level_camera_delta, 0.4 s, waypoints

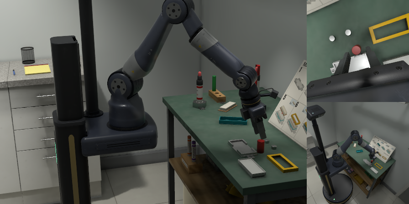R 372 679 1653, 29 96 5, 20 0 -98, 42. Base. Camera 758, -1 32 95, 100 2 0

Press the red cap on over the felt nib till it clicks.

R502544508500500499500
